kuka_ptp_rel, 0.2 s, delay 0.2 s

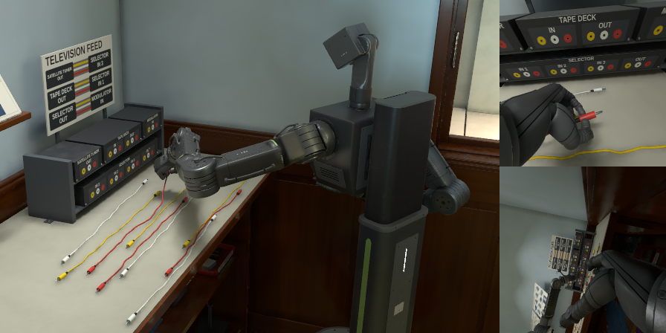R joints -48 10 7 126 131 -57 1, 244 -115 63, 2 86 50, 98 8 -18, 81, tips 13 -11 103, 18 89 104, 4 90 105, -10 90 102, -23 87 86. L joints 53 69 -57 108 49 -62 102, 568 322 68, 29 -47 -83, -68 -71 17, 2, tips 15 -27 91, 15 -47 92, 5 -37 56, -8 -34 50, -18 -34 45. Torso joints 630. Base. Camera -1117 1527 892, 68 -64 -36, -67 -74 3

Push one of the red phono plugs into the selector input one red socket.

L: PTP_REL {A1 0.40, A2 0.62, A3 1.47, A4 -2.28, A5 3.66, A6 -2.97, A7 3.61}
L: GRIP(0.2)
L: SET_ring({ring_x 0.1, ring_y -0.3, ring_z 1.3})
